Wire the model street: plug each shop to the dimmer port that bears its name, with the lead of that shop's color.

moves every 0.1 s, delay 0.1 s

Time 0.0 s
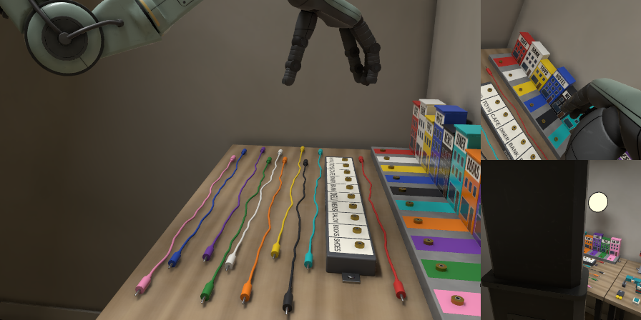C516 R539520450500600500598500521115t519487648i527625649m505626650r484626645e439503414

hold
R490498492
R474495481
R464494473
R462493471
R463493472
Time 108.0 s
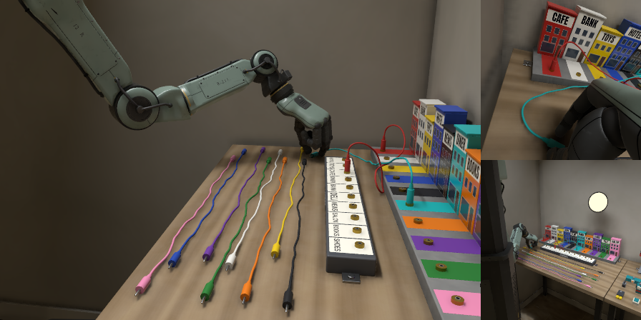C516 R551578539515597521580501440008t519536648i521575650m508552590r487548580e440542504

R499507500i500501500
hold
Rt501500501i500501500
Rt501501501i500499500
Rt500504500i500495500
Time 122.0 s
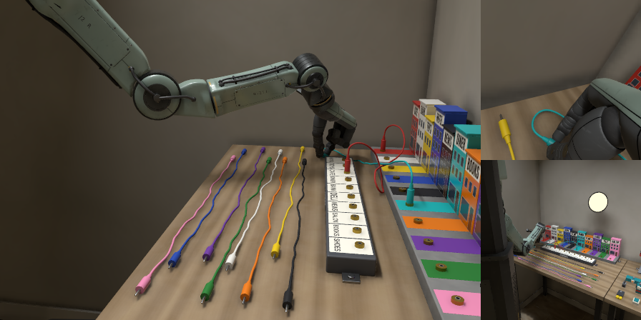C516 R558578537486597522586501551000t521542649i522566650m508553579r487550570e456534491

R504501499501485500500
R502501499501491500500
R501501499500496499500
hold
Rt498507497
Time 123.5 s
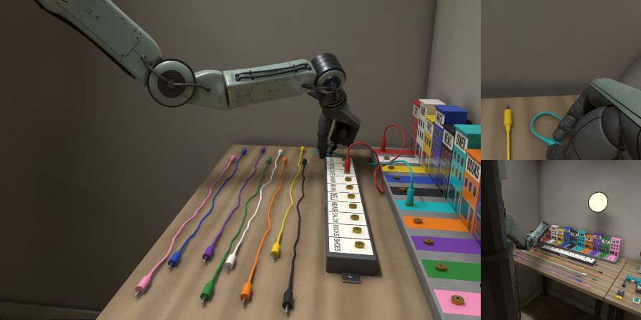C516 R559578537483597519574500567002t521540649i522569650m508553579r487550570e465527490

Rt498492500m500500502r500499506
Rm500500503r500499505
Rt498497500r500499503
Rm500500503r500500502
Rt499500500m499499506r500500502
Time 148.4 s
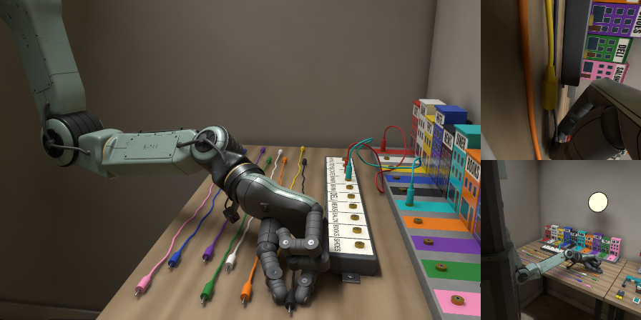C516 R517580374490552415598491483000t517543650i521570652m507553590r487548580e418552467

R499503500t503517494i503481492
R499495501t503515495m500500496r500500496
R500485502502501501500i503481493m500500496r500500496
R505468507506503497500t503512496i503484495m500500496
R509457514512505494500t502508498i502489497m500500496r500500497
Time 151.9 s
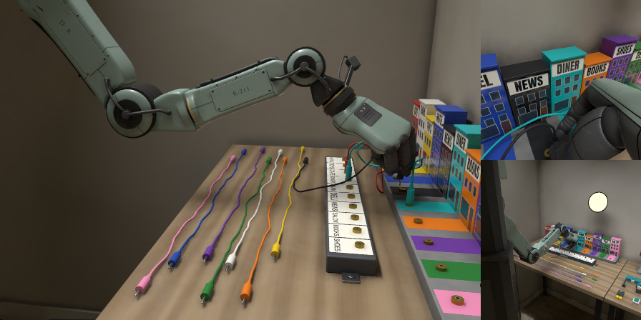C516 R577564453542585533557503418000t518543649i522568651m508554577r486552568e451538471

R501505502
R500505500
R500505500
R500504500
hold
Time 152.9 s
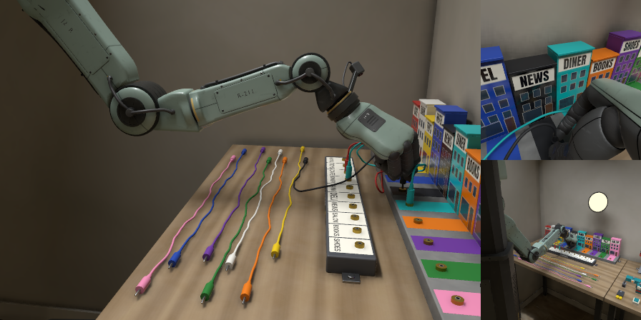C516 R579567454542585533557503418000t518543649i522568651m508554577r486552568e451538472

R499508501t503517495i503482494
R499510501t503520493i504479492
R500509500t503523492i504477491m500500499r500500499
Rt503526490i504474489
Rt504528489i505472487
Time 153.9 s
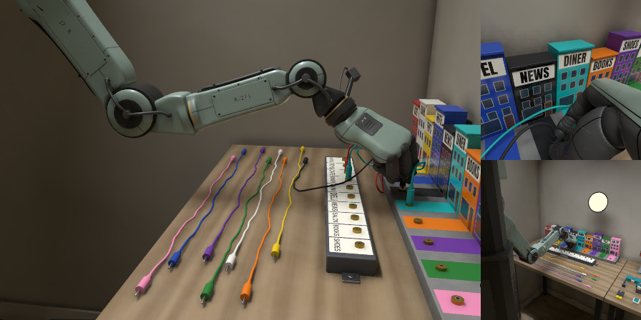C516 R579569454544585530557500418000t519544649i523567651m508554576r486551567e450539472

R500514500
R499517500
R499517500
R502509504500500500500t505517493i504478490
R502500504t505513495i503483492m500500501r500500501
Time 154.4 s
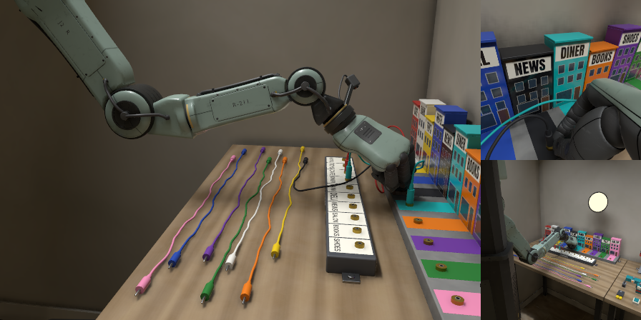C516 R578572453544585530557500418000t517552646i522562649m508554576r486551567e449539472

R503495503t504508498i502487495m500500502r500500502
R503494504t504504499i501491497m500499503r500499503
R502496503t504500501i501495499m500499504r501498504
Rt504501500i501493498m500499505r501498504
Rt504502499i501492497
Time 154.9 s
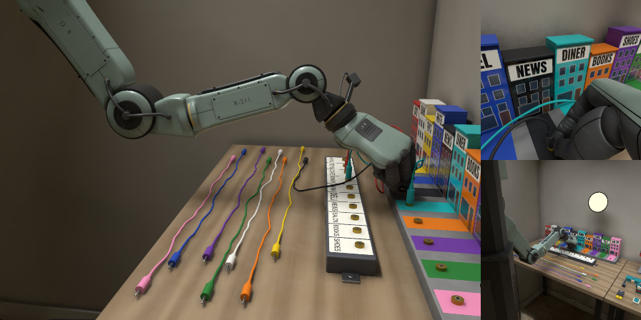C516 R578571453543585530557500418000t516552646i522564650m508553579r486550570e449539472

Rt504504499i502491497r500500502
R501499501t504500500i501495498m500500502r500500502
R500499500t504493501i500503499m500500505r500499504
R500499501t503488502i499510500m500500507r500499506
Rt502487502i498511500
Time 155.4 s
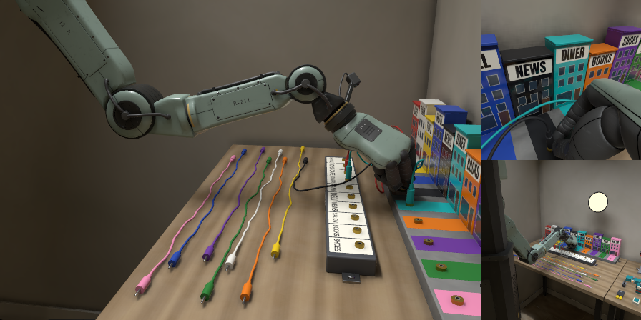C516 R578571453543585530557500418000t517550647i522564650m508552584r487549575e449539472

R503496503499500499500t502490502
R505493505497500498500t500496500i499503500
R504494504t500499500
Rt500501500
Rt500501500
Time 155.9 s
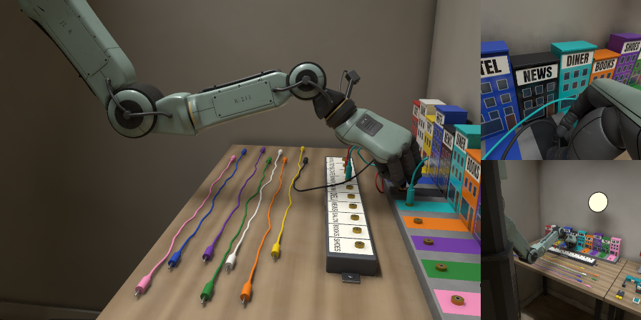C516 R580569455545585528557497418007t520537649i521574650m508553590r487548580e449539473

hold
Rt500502500
R500498500t500505500i501496500
R501496500
Rt500505500
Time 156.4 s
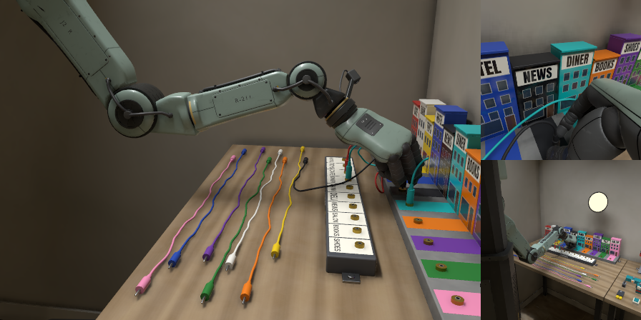C516 R580569455545585528557497418004t520539649i521574650m508553590r487548580e450539473

Rt500499500i500496501
hold
Ri500495500
R500501500t501506499i501494498
R500501500t502517495i503485494m500500497r500500498
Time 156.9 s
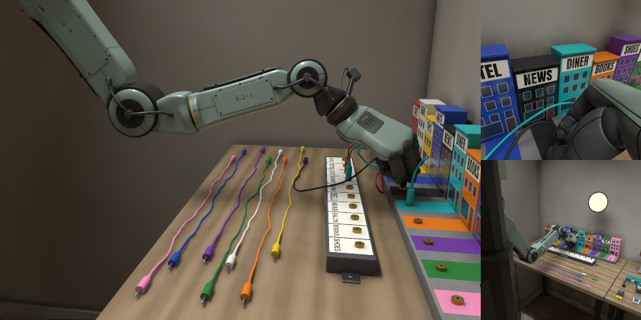C516 R580568455545585528557497418002t519539649i521569651m508553590r487548580e450539473

R499501500t503527491i505476490m500499496r500500496
R499501499t503530488i505473487
R499502499i505473488m500500496r500500496
Rm500500496r500500497
Rt503528489m500500496r500500497
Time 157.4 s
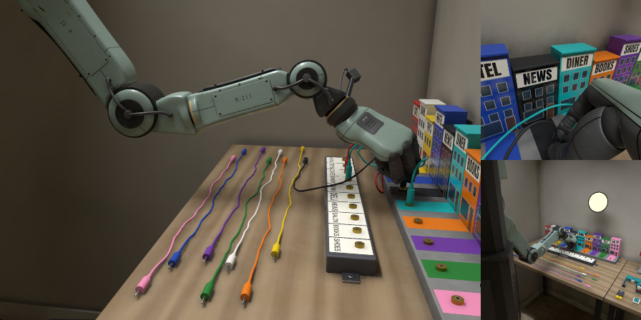C516 R580568455545585528557496418000t520542649i522567650m508552585r487548575e450539473

Rm500500496r500501497
hold
Rt503528489i504472487m500500496r500501497
R500503500
R499504499m500501497r500501497
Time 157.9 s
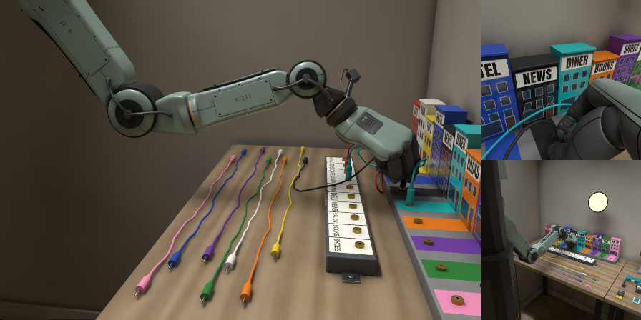C516 R580568455545585528557497418000t520543649i523567650m508552579r487550571e450539473

R498507499
R499511499
R499516500m500501499r499501499
R499517500
R499516500
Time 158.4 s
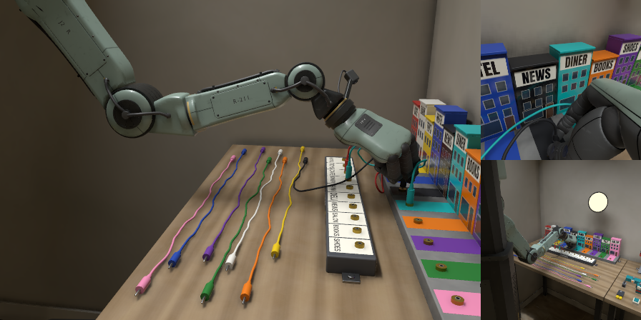C516 R579569454546584528557496418000t521543649i524567650m508553576r487551568e449539473

R500508500
R500502500
R500501500
hold
hold
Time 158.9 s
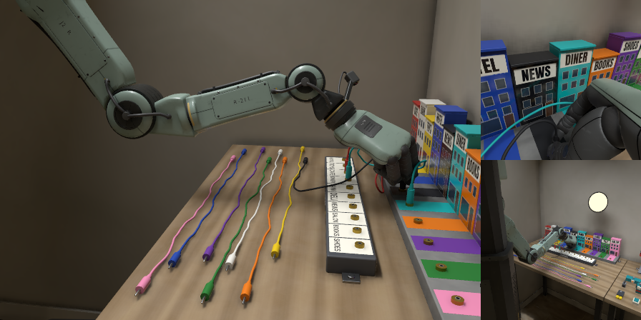C516 R579570454545585528557497418000t520543649i524567650m508554576r486551567e449539473

R500501500
R499499499t502521492i502480491m500499503r500499502
R494492497t500507497i500495497m500498508r501498507
R488484496499499500500t499495500i498507500m500500509r501498508
R481470501498494501500t500492501i498508500m500501509r500499507
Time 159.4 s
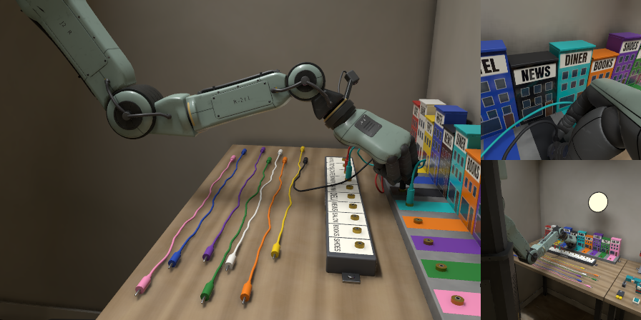C516 R578569454545585528557497418000t520543648i523568650m508553579r486550570e448540473

R476465513497489502500t500490502i498511501m500500507r500499506
R477470529496485503500i499505500m500500503
R478480544495482505500t500499500i499501500m500500502
R478488552495480505500m500500501r500500501
R477495555495479505500
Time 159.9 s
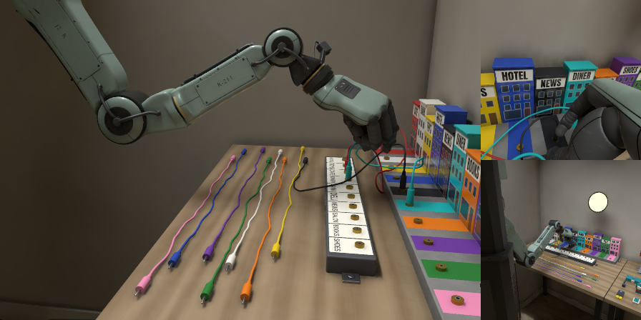C516 R566554465535589530573494432009t520536649i521576650m508553589r487548579e443543475

R476501556495479505500
R477505556495479505500
R478508556494479505500
R478511555495480504500
R477515554496481504500
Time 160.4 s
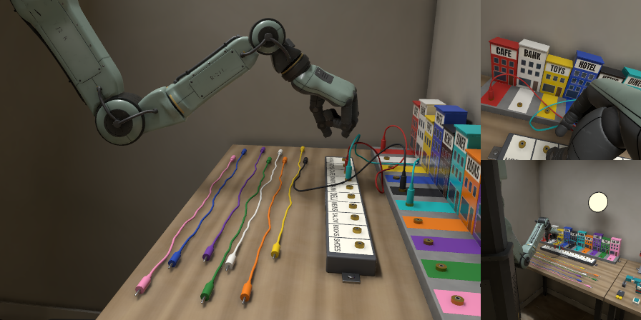C516 R553555496515594530594496466009t520536649i521576650m508553590r487548580e439545482

R478519550496483504500
R483527539497488503500
R489532526499494502500
R495522513
hold
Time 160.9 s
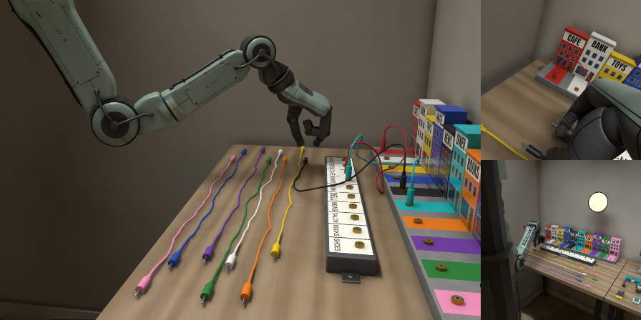C516 R543568519502597525600500491009t520536649i521576650m508553590r487548580e433548488

R500501500
R500500500
R500501500t500502500i500498500
R500506502500505499500t500505500i501495500
R500513503500509499500t500505500
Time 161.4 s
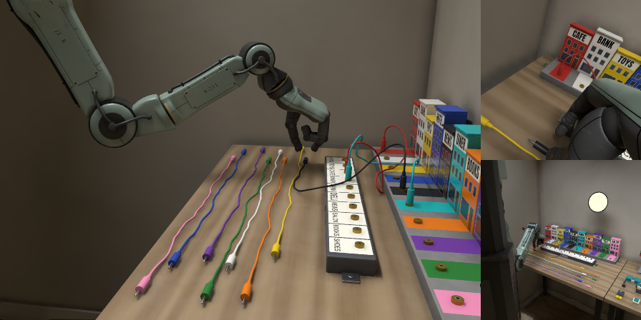C516 R543570520502597526600500491008t520537649i521576650m508553590r487548580e433548488

R499515503500506500500t500505500i501495500
R500514501t500505499i501495499m500500499
R500513500t501516494i502484494m500500497r500500497
R501509501t499500500i500499500m499500500r500500501
R508504506t500502500i500499500m500500499r500500499
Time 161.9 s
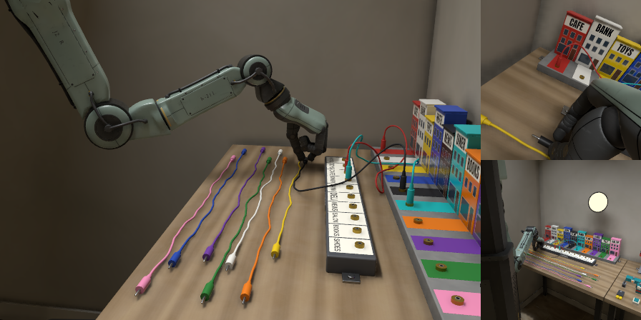C516 R543577521505597526598500483000t520547647i522565648m508553589r487548579e430549489

R517503512m500500499r500500499
R527504519m500500497r500501497
R532504524
R530504523m500500498r500500498
R524503518m500500498r500500498
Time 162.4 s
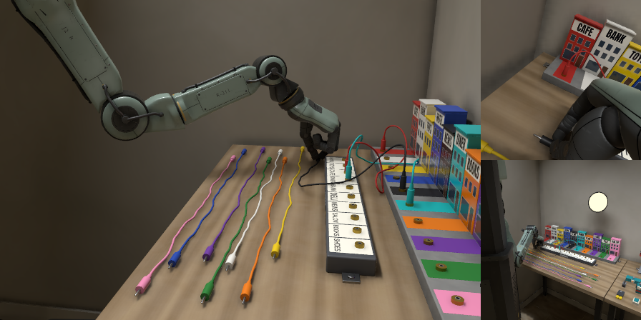C516 R553577528505597526599500483000t519548647i522565649m508553586r487549576e440544493

R514500511
R505495505m500500498r500501498
R501484501i500498500m500500498
R500475500t500496501i499504501m500499505r500499505
R499482500m500498505
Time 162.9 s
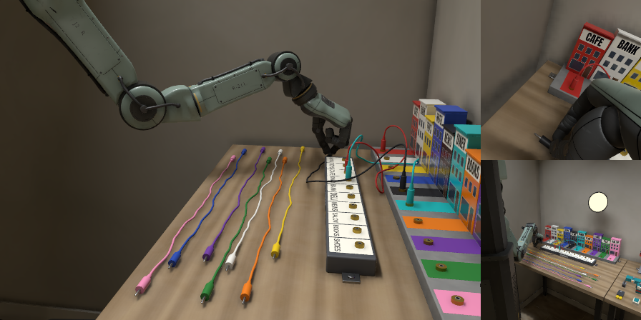C516 R560574533504597525598500483000t520548648i522565649m508553583r487550574e446540496

R500494500r500499505
Rm500501502
hold
R500498500t500497500i500503500
R500491500t500493500i499506500
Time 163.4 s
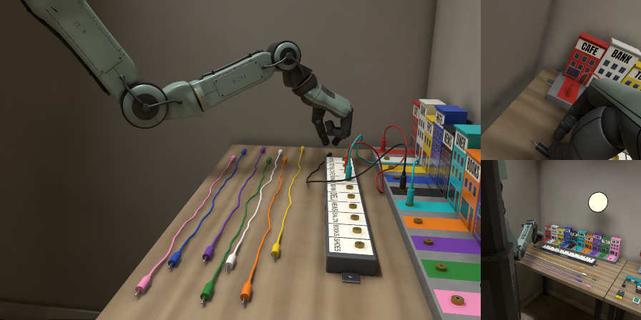C516 R560570533505597525598500483000t519544648i522569650m508552589r487548580e447539496

R501483501t500493500i499507500
R505474503499500500500
R510469505498500501500
R523473511497500501500
R532481515496500501500
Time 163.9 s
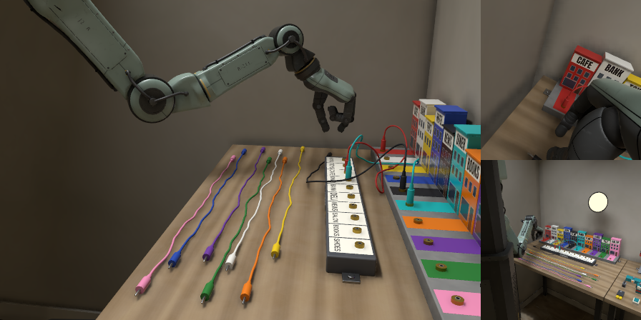C516 R562559534505597524598500483008t519537648i521576650m508553590r487548580e452535498

R523490511
hold
hold
R499499500
hold
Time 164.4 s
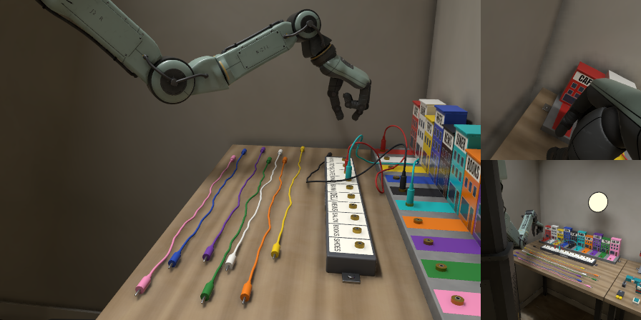C516 R571553538503598521598500483008t519537648i521576650m508553590r487548580e462527503

Rt500494502i499508502
Rt499480503i498523503
Rt500463502i499538501
Rt501459498i500539497
Rt501470496i501526495
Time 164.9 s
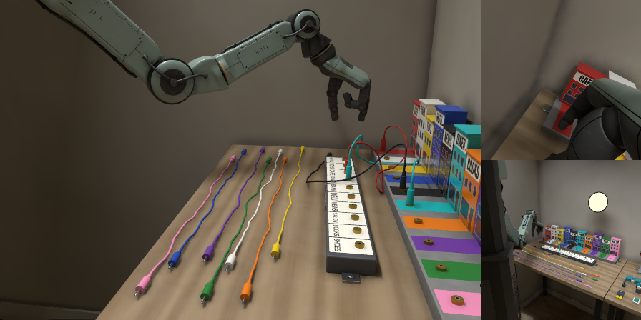C516 R571553538504598521598500483039t519517652i519599653m508553590r487548580e461527503

hold
hold
hold
R498503498t500502500i499499500
R497506497500501499500t500505501i499496500
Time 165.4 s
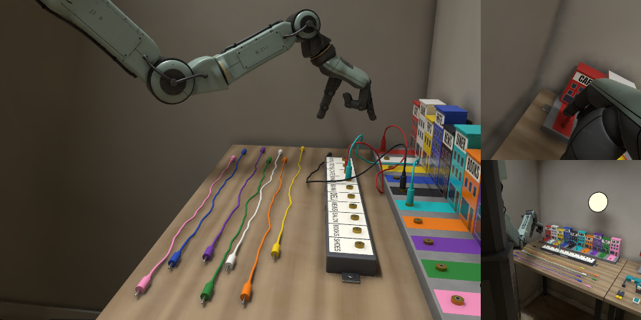C516 R571553538504598521598500483080t520488648i520621650m508553590r487548580e461527503

R496506497501501499500t500508501i500493500
R496506497501501500500t500510501i500494499
R496506496t500511500
R496506496t500511500i500495499
R496506496501501500500t500510500i500493500
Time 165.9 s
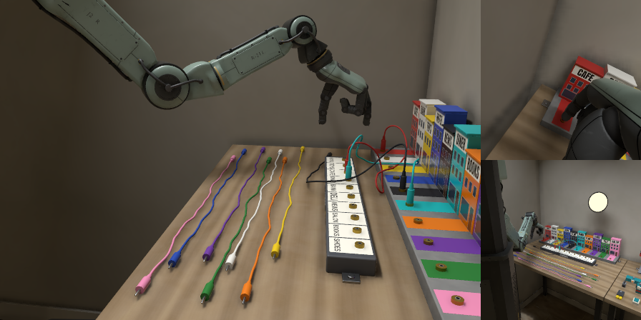C516 R569557537505598522598500481062t520500649i520610650m508553590r487548580e459530501

R496506497t500509498i500490496
R496506497501501499500t500510491i500489490
R496506496t501510485i501490485
R495507495501501499500t502509482i502491484
R495507495502502499500t502508488i502492490
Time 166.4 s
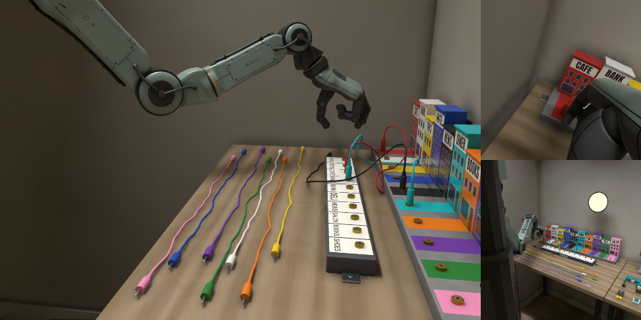C516 R567560535506597523598499480037t520517641i520594640m508553590r487548580e455533500

R495508495503502499500t501508494i502491496
R494509496503502499500t500509499i501490500
R494508496502503499500t500508500i501495500
R494508495502503499500i500495500
R495508496502502499500t500505500i500496500
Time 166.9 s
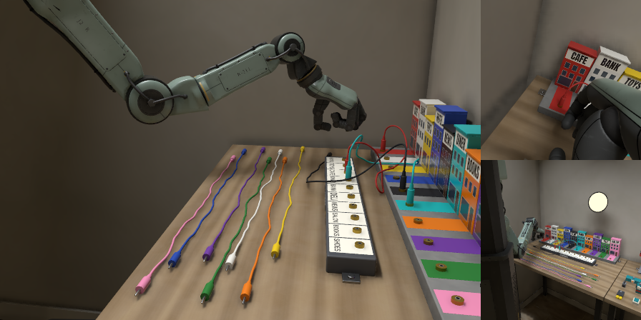C516 R564565532509596527597498475017t522530629i523580631m508553590r487548580e450538497

R495508496502502499500t500498499i500497499
R495508495502502499500t501508496i502488495m500500497r500500498
R495508495502502499500t500499500i500499500m500500501r500500501
R495508496t500502501m500500501r500500501
R497507497501501500500t500499502r500500501
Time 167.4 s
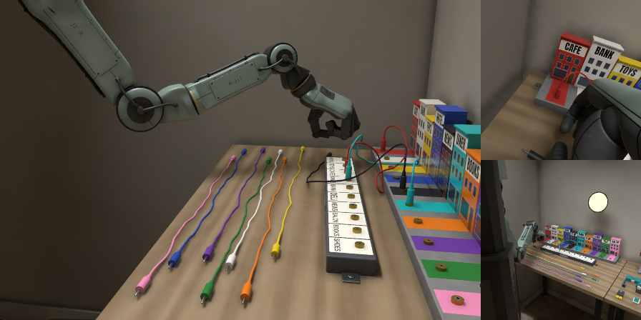C516 R561569530512595530596497471006t523537627i524571628m508552588r487548579e445541495

R497507498
R497507498t500501500
R497507498
R497507497
R498507497
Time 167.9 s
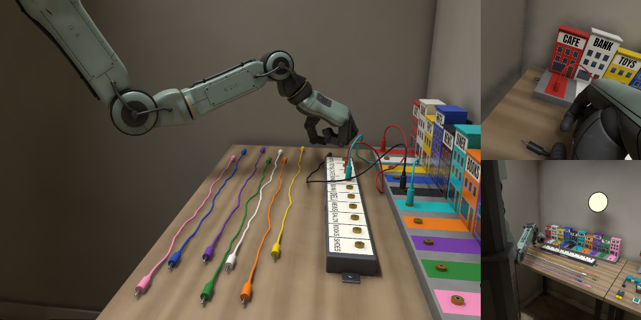C516 R560573529512594531595497470009t522536629i523576631m508553590r487548580e442543494

R498506498501500499500
R497507498
R497506497
R499503498
hold
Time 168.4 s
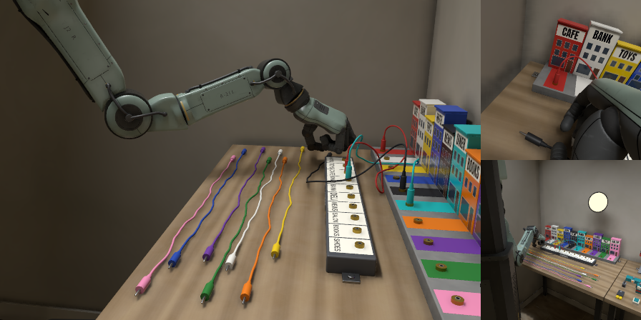C516 R558577527513594532595497470009t522536629i523576631m508553590r487548580e439544493

hold
hold
R501504510502503500500
R503508519503505499500
R504511518503504499500
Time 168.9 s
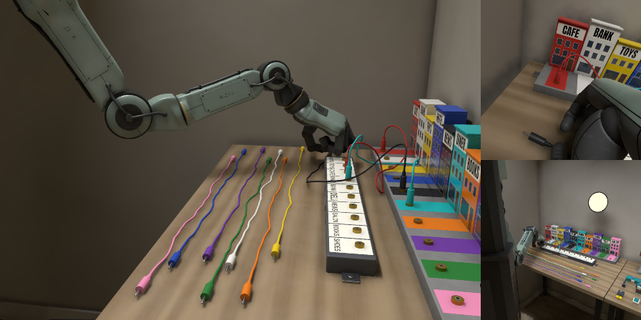C516 R559578530514593533594497467009t522536629i523576631m508553590r487548580e439544493

R504512513502503499500
R502512507
R500512503
R500507501501500500500
hold
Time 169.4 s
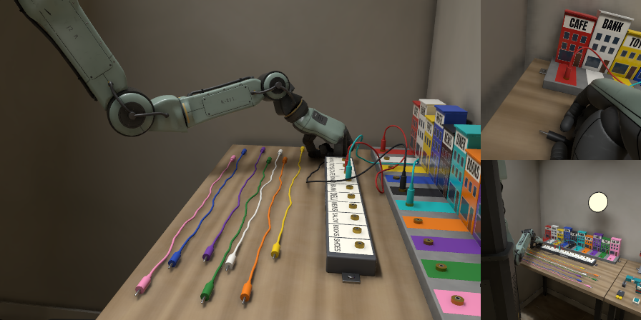C516 R560583535517592535593497464008t523537628i523576631m508553590r487548580e440544496

R500505500
hold
Ri500498500
Rt500503501i501495500
hold
Ri501495500
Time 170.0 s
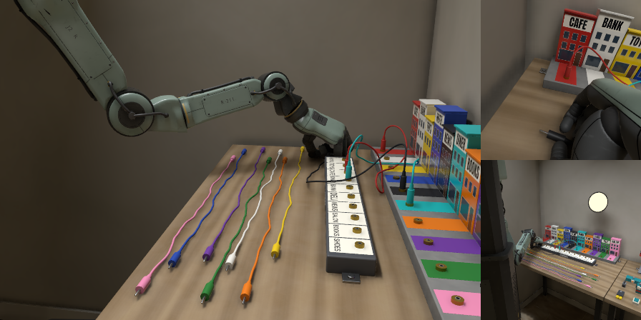C516 R560584535516592536593497464006t523538628i524573631m508553590r487548580e440544496

Rt499502501i500495500
Rt499502501i500495500
Rt499503501i500495500
Rt499500501i500500499
Rt500502499i501497498m500500499r500500499
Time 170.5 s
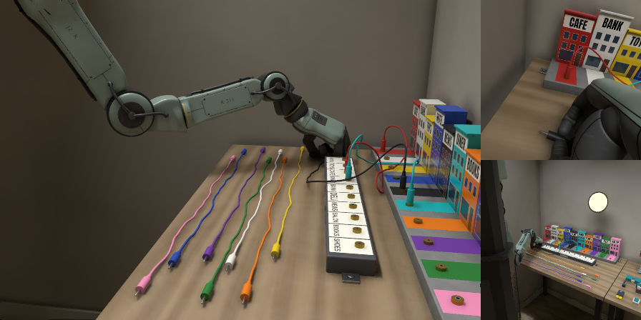C516 R560583535517592536593497464000t523540628i524567631m508553590r487548580e440544496

Rt500505497i501494496m500500496r500500496
R500503500t500508497i501492496
R500495499m500500496r500500496
R500485497498500500500t500508498i501493497m500500496r500500497
R499471491494498500500t500505498i501495498m500500496r500500497
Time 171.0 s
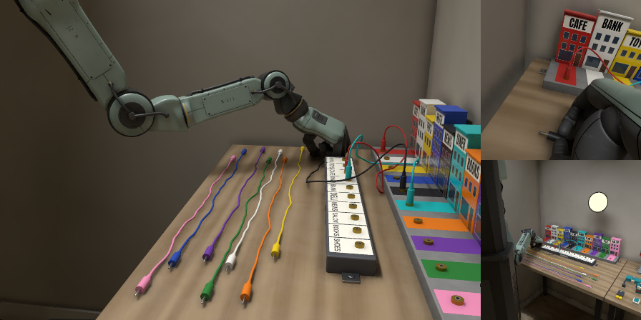C516 R560582535516592535593497464000t523541628i525566630m508553585r487548575e440544496

R497461483488497500500t500503499i500497499m500500496r500500497
R494459468483496500500i501496498m500500496r500501497
R492463455479494501500t501505498i501495498m500500496r500501497
R491470447476494501500i501494497m500500497r500501497
R491477445475494501500t501507497i501493497m500501497r500501497
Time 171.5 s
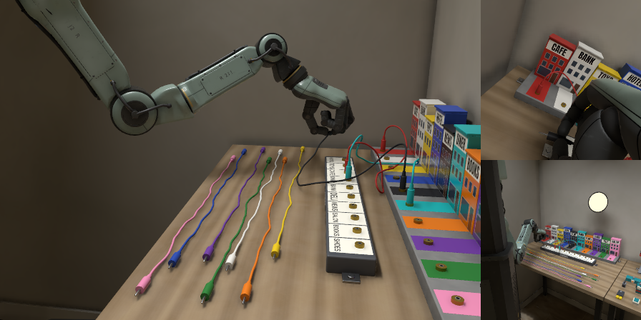C516 R557562517515599508596488473000t522541628i525566631m508553578r487549570e442543495

R490483444475493501500i501493496r500501498
R490486444475494501500t501508496r500502499
R490488445475494501500t501510496i502491496r500502499
R491489445474494501500
R491492445474494501500
